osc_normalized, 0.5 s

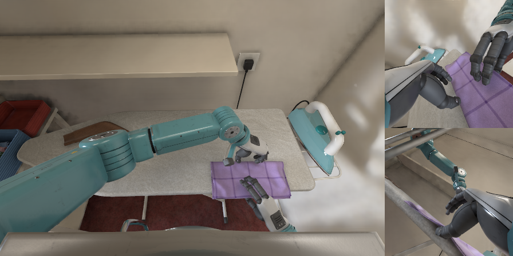R 266 -173 911, 77 40 -49, 44 23 87, 53, tips 15 10 125, 21 77 125, 4 78 125. L 357 -192 936, 0 0 -100, -5 100 0, 47, tips 15 -16 124, 21 -77 125, 4 -78 125. Base. Head 0 54. Camera 105 0 1478, 58 0 -81, 0 -100 0

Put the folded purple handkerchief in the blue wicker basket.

[-0.013, -0.015, -0.024, 0.000, 0.000, 0.000, 0.25, 0.000, 0.040, 0.000, 0.000, -0.047, 0.000, 0.000, -0.048, 0.000, 0.000, 0.000, 0.000, 0.000, 0.000, 0.000, 0.03, 0.000, 0.000, 0.000, 0.000, 0.000, 0.000, 0.000, 0.000, 0.000, 0.000, 0.000, 0.000, 0.000, 0.000]
